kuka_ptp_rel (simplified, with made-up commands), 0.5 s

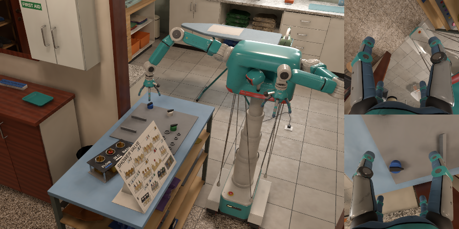R joints -41 110 -23 81 138 -37 20, 157 -736 136, 1 -1 -100, 44 -90 2, 126, tips 0 -73 123, 73 0 123, 0 73 123, -73 0 123. L joints 87 49 -59 110 -79 101 -10, 393 141 391, 0 0 -100, 0 -100 0, 126, tips 0 73 123, 73 0 123, 0 -73 123, -73 0 123. Torso joints 563. Base. Camera 2021 199 1348, -77 -31 -55, -39 92 2

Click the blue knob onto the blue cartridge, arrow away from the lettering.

R: PTP_REL {A1 -0.44, A2 0.41, A3 -0.23, A4 0.16, A5 1.11, A6 0.48, A7 -0.75}
L: PTP_REL {A1 0.03, A2 0.11, A3 0.08, A4 0.35, A5 0.09, A6 -0.01, A7 0.26}
SET_base({forward -32.9, left 0.1, turn_left -0.09})
